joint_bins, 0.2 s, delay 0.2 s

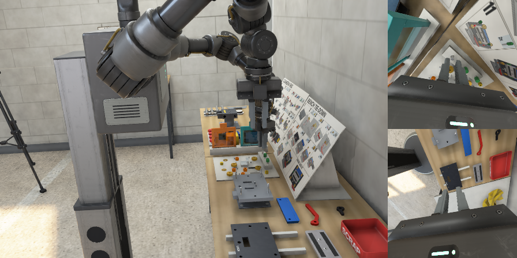R joints 134 22 -126 133 -51 19 -71, 394 -177 342, 0 0 -100, 100 -7 0, 19. L joints 87 41 -125 90 -53 -2 -11, 510 367 61, 0 0 -100, 50 -87 0, 14. Torso joints 859. Base. Camera 232 -1069 637, -1 95 -32, 100 -1 -6

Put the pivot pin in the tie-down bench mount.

113 133 128 126 122 115 175 45 128 128 128 128 128 128 128 33 128 128 128 128
